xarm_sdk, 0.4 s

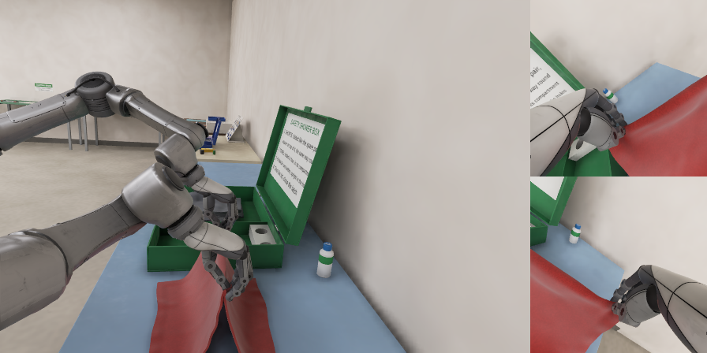R 703 -172 189, 7 -1 -100, 99 -14 7, 0, tips 19 52 130, 26 65 136, 5 63 136, -11 56 132. L 738 80 191, 7 -1 -100, -99 13 -7, 0, tips 19 -53 130, 27 -64 136, 6 -60 135, -11 -55 131. Base. Camera 584 -687 557, 32 91 -26, 95 -31 8
right.set_servo_cartesian([702.9, -171.9, 188.6, 175.8, -0.1, 82.1])
right.set_gripper_position(0)
right.move_thumb(19.2, 52.4, 130.4)
right.move_index(26.2, 64.9, 136.1)
right.move_middle(5.2, 63.0, 135.6)
right.move_ring(-11.0, 55.9, 131.7)
left.set_servo_cartesian([738.0, 79.8, 190.8, -175.8, 0.0, -97.3])
left.set_gripper_position(0)
left.move_thumb(19.2, -52.6, 130.1)
left.move_index(26.6, -64.1, 136.4)
left.move_middle(5.8, -60.1, 135.0)
left.move_ring(-11.1, -55.1, 131.4)
base.move(0.0, 0.0, 0.0)

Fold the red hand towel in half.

right.set_servo_cartesian([708.2, -172.7, 248.0, 174.8, 0.2, 82.1])
right.move_thumb(23.2, 83.1, 111.1)
right.move_index(20.7, 36.8, 122.9)
right.move_middle(5.3, 48.2, 128.3)
right.move_ring(-11.0, 55.8, 131.7)
left.set_servo_cartesian([744.0, 79.1, 250.8, -174.5, -0.3, -97.3])
left.move_thumb(23.3, -82.8, 110.9)
left.move_index(20.0, -35.4, 123.0)
left.move_middle(6.0, -47.4, 128.6)
left.move_ring(-11.1, -55.8, 131.4)
